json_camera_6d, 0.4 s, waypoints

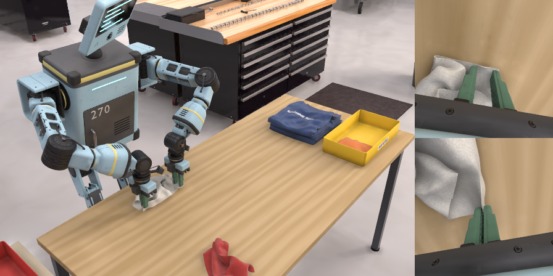R -254 268 1723, 1 86 51, 76 33 -56, 3. L -128 196 1886, 3 86 51, 74 32 -59, 22. Base. Camera 1138, -2 -86 -51
{"right": {"position": [-0.254, 0.268, 1.723], "rotation": [0.648, -0.394, 0.652, 0.762, 0.328, -0.559], "gripper": 0.003}, "left": {"position": [-0.128, 0.196, 1.886], "rotation": [0.669, -0.395, 0.629, 0.742, 0.318, -0.590], "gripper": 0.022}, "base": [0.000, 0.000, 0.000]}

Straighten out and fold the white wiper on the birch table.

{"right": {"position": [-0.253, 0.267, 1.722], "rotation": [0.649, -0.394, 0.651, 0.761, 0.328, -0.560], "gripper": 0.004}, "left": {"position": [-0.128, 0.198, 1.888], "rotation": [0.677, -0.395, 0.621, 0.735, 0.324, -0.595], "gripper": 0.017}, "base": [0.000, 0.000, 0.000]}
